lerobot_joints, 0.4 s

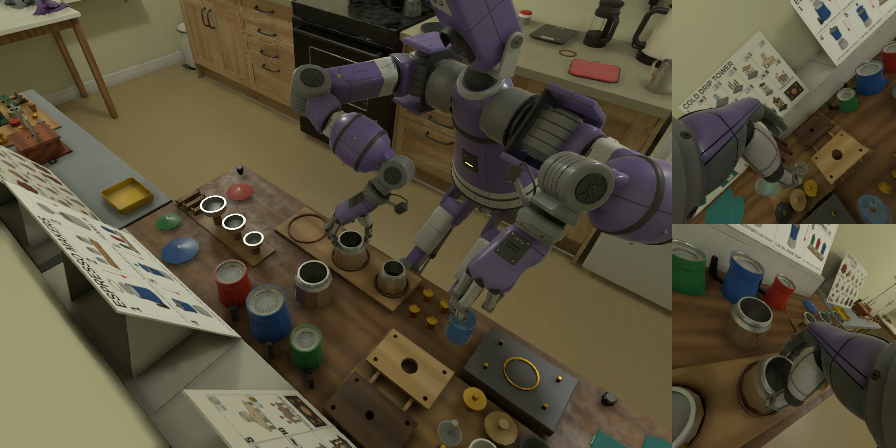R joints 122 18 -113 125 58 -99 142, 414 -42 87, -1 0 -100, 84 -54 0, 64, tips 16 5 125, 24 83 126, 6 84 125, -10 43 56. L joints 152 84 -102 120 83 -77 36, 461 340 303, 0 0 -100, -100 1 0, 71, tips 15 -3 124, 24 -90 125, 6 -89 126, -10 -40 66. Torso joints 414. Base. Camera 865 512 832, -42 -58 -70, -81 59 0
{"right_j1.pos": 121.7, "right_j2.pos": 17.8, "right_j3.pos": -113.3, "right_j4.pos": 124.7, "right_j5.pos": 57.8, "right_j6.pos": -99.1, "right_j7.pos": 142.4, "right_grip.pos": 66, "right_thumb_x.pos": 16.0, "right_thumb_y.pos": 4.9, "right_thumb_z.pos": 124.5, "right_index_x.pos": 24.1, "right_index_y.pos": 83.2, "right_index_z.pos": 125.7, "right_middle_x.pos": 6.4, "right_middle_y.pos": 84.3, "right_middle_z.pos": 125.2, "right_ring_x.pos": -10.0, "right_ring_y.pos": 42.8, "right_ring_z.pos": 55.7, "left_j1.pos": 152.1, "left_j2.pos": 83.8, "left_j3.pos": -102.4, "left_j4.pos": 119.5, "left_j5.pos": 82.6, "left_j6.pos": -77.4, "left_j7.pos": 36.3, "left_grip.pos": 74, "left_thumb_x.pos": 14.9, "left_thumb_y.pos": -3.5, "left_thumb_z.pos": 124.5, "left_index_x.pos": 23.8, "left_index_y.pos": -90.0, "left_index_z.pos": 125.5, "left_middle_x.pos": 6.0, "left_middle_y.pos": -89.4, "left_middle_z.pos": 125.5, "left_ring_x.pos": -9.9, "left_ring_y.pos": -40.1, "left_ring_z.pos": 66.0, "t1.pos": 413.7, "forward.pos": 0.0, "left.pos": 0.0, "turn_left.pos": 0.0}

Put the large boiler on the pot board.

{"right_j1.pos": 121.7, "right_j2.pos": 17.8, "right_j3.pos": -113.3, "right_j4.pos": 124.7, "right_j5.pos": 57.8, "right_j6.pos": -99.1, "right_j7.pos": 142.3, "right_grip.pos": 84, "right_thumb_x.pos": 14.8, "right_thumb_y.pos": -1.7, "right_thumb_z.pos": 124.6, "right_index_x.pos": 24.1, "right_index_y.pos": 94.2, "right_index_z.pos": 125.7, "right_middle_x.pos": 6.4, "right_middle_y.pos": 94.3, "right_middle_z.pos": 125.2, "right_ring_x.pos": -9.9, "right_ring_y.pos": 40.5, "right_ring_z.pos": 64.3, "left_j1.pos": 152.1, "left_j2.pos": 83.8, "left_j3.pos": -102.4, "left_j4.pos": 119.5, "left_j5.pos": 82.6, "left_j6.pos": -77.4, "left_j7.pos": 36.3, "left_grip.pos": 74, "left_thumb_x.pos": 15.0, "left_thumb_y.pos": -2.9, "left_thumb_z.pos": 124.5, "left_index_x.pos": 23.8, "left_index_y.pos": -90.1, "left_index_z.pos": 125.5, "left_middle_x.pos": 6.0, "left_middle_y.pos": -89.6, "left_middle_z.pos": 125.6, "left_ring_x.pos": -9.8, "left_ring_y.pos": -40.1, "left_ring_z.pos": 65.5, "t1.pos": 413.7, "forward.pos": 0.1, "left.pos": 0.0, "turn_left.pos": 0.0}
